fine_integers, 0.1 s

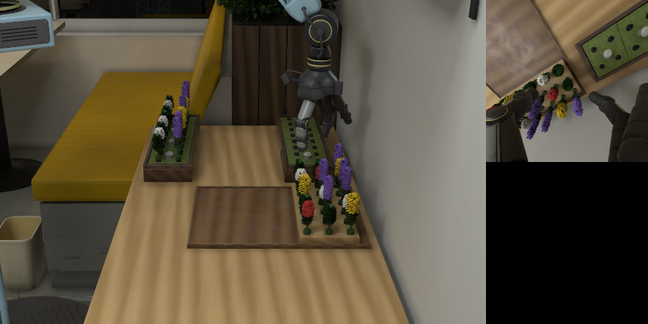R 738 -412 168, -1 0 -100, 90 43 0, 95, tips 0 -66 176, 30 125 157, 0 52 178, -30 125 157. Base. Camera -224 -1707 780, 46 80 -39, 87 -50 0
73822,-41211,16837,-16701,-26549,41,9475,0,-6579,17577,3034,12478,15692,0,5225,17797,-3034,12472,15699,0,0,0

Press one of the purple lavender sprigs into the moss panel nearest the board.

72893,-43507,17215,-14324,-27904,47,7652,0,-5679,17577,3034,12506,15705,0,4025,17797,-3034,12441,15693,23,0,3
